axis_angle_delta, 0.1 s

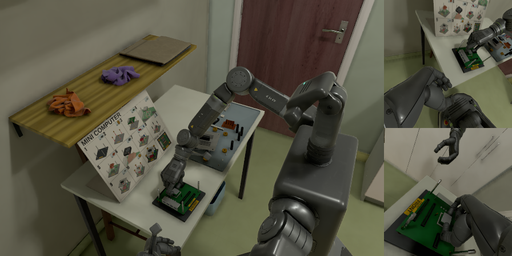R 470 31 37, 0 15 -99, 4 99 15, 12, tips 18 28 107, 18 64 108, 7 45 63, -10 43 56, -22 42 51. L 332 255 95, -42 -66 -63, -90 23 37, 20, tips 15 -29 124, 21 -64 125, 4 -64 125, -12 -65 122, -27 -67 109. Base. Camera 43 653 990, 37 -67 -64, -87 -49 0

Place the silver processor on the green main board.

right position: 0.0 0.0 -0.1; rotation: -0.29 0.93 0.22 1.1; gripper: 0.0; thumb: -0.1 0.5 -0.3; index: 0.1 -0.7 -0.4; middle: 0.0 0.0 0.0; ring: 0.0 0.0 0.0; little: 0.0 0.0 0.0
left position: 0.0 0.0 0.0; gripper: 2.0; thumb: 0.0 0.0 0.0; index: 0.0 0.0 0.1; middle: 0.0 0.0 0.0; ring: 0.0 -0.1 0.0; little: 0.0 0.0 0.0
base: 0.0 0.0 0.0
